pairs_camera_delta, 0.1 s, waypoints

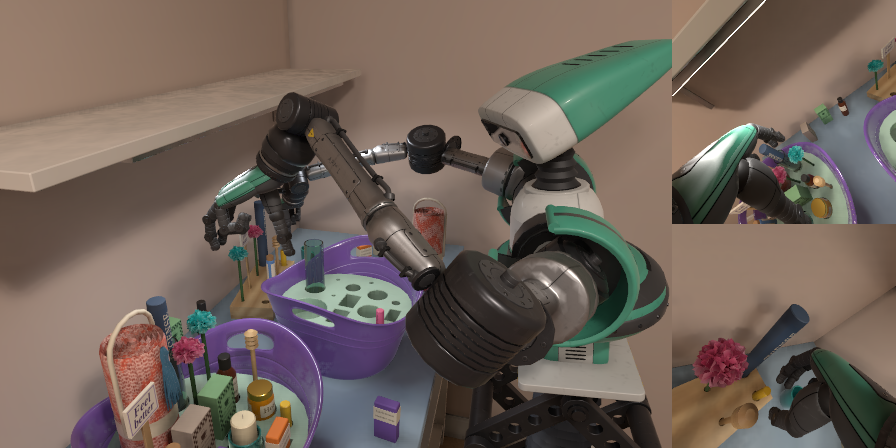R -143 33 1412, 3 93 37, -36 -34 87, 32, tips 15 23 125, 24 70 125, 7 70 125, -10 40 66, -21 39 60. L -126 31 756, 2 93 37, 95 10 -30, 96, tips 15 12 123, 24 -105 124, 6 -106 125, -10 -40 66, -22 -39 60. Base. Camera 684, -2 -93 -37

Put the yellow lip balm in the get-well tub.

R: position x=-10 y=+7 z=+16 rotation rx=+0.2 ry=-0.7 rz=+0.4 grip=-1 thumb thumb_x=+0 thumb_y=+0 thumb_z=+0 index index_x=+0 index_y=-1 index_z=+0 ring ring_x=+0 ring_y=+0 ring_z=+0 little little_x=+0 little_y=+0 little_z=+0 | L: position x=+0 y=+0 z=+0 thumb thumb_x=+0 thumb_y=+0 thumb_z=+0 index index_x=-1 index_y=+0 index_z=+0 middle middle_x=+0 middle_y=+0 middle_z=+0 ring ring_x=-1 ring_y=+0 ring_z=+0 little little_x=+0 little_y=+0 little_z=+0 | base forward=+0 left=+0 turn_left=+0.0
